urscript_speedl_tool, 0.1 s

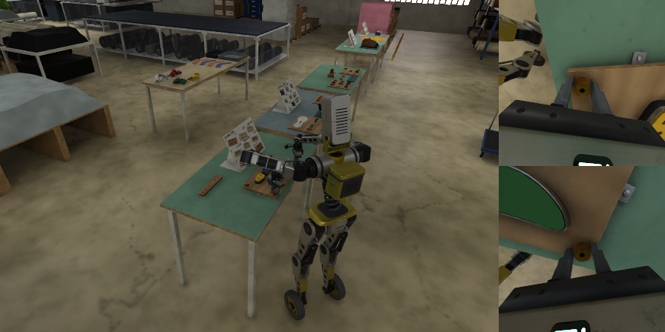R 375 1276 2021, 0 100 0, -9 0 100, 34. L 187 1278 1645, -1 100 -1, -73 0 69, 34. Base. Camera 1313, 1 54 84, 100 -1 0

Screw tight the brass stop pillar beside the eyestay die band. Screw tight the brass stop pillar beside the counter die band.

speedl(in_tool([-0.008, -0.006, -0.162, 0.00, 0.00, 0.00]), a=5) # right
rq_move(176) # right
speedl(in_tool([0.000, 0.000, 0.000, 0.00, 0.00, 0.00]), a=5) # left
rq_move(176) # left
set_base([0.000, 0.000, 0.00])
